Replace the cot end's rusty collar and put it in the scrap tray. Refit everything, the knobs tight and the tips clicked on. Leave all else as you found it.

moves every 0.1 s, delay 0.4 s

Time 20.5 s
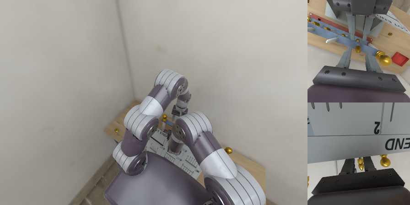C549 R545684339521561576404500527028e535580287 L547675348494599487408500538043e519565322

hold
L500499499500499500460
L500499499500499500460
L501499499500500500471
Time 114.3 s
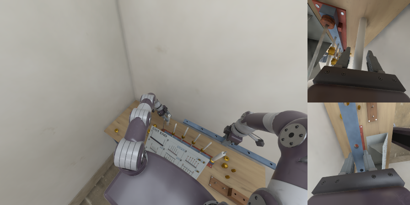C549 R609660306500600500444500417030e582554263 L541717382562571466548500588056e495626355

L469519475
L482521465
L495519459
L504516460
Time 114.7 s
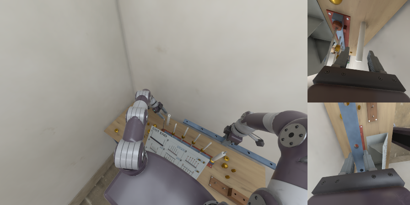C549 R609660306500600500444499417030e582554263 L529710385562571466548500588056e487620357

L508512467
L508508475
L504504486
hold
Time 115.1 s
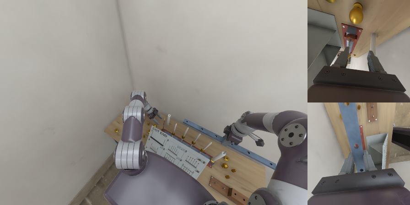C549 R609659306500600500444499417030e583554263 L521719373562571466548500588056e483619356

hold
hold
hold
hold
